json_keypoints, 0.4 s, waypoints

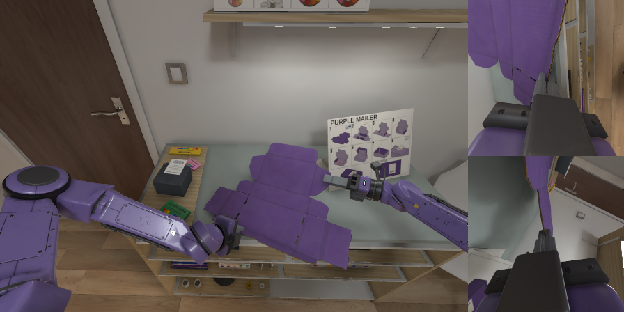R 663 -187 960, 32 92 -23, -45 36 81, 2. L 439 86 882, 61 -29 -74, -75 9 -66, 6. Base. Head 14 41. Camera 133 21 1465, 74 19 -65, 24 -97 0
{"right": {"points": [625.0, -297.5, 987.9, 667.8, -191.1, 951.0, 657.9, -183.2, 968.9]}, "left": {"points": [365.6, 120.4, 970.4, 429.0, 86.7, 873.4, 448.7, 84.3, 890.7]}, "base": [0.0, 0.0, 0.000], "head": [0.247, 0.707]}

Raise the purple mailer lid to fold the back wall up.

{"right": {"points": [549.2, -292.6, 970.5, 593.7, -181.0, 962.6, 575.3, -175.1, 968.7]}, "left": {"points": [362.9, 100.8, 949.4, 432.0, 78.8, 853.2, 446.5, 75.3, 866.6]}, "base": [-0.1, 0.0, 0.000]}
